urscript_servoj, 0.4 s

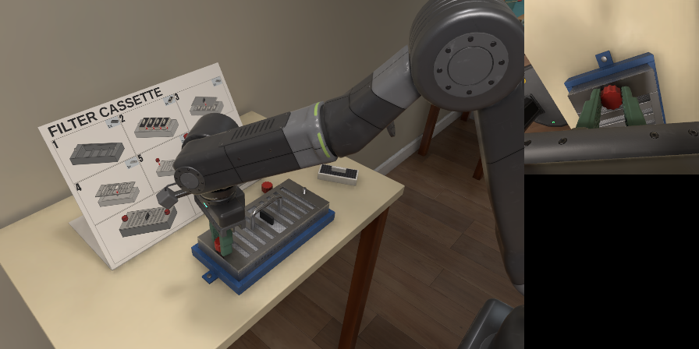R joints -28 42 73 0 64 -46, 581 206 921, 0 0 -100, 96 -27 0, 26. Torso joints 414. Base. Camera 155 560 1496, 54 -59 -60, -74 -67 0
servoj([-0.4942, 0.7367, 1.2820, -0.0027, 1.1223, -0.7985])
rq_move(196)
set_torso([0.414])
set_base([0.000, 0.000, 0.0000])

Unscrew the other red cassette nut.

servoj([-0.4942, 0.7372, 1.2810, -0.0027, 1.1219, -1.7583])
rq_move(221)
set_base([0.000, 0.000, -0.0001])
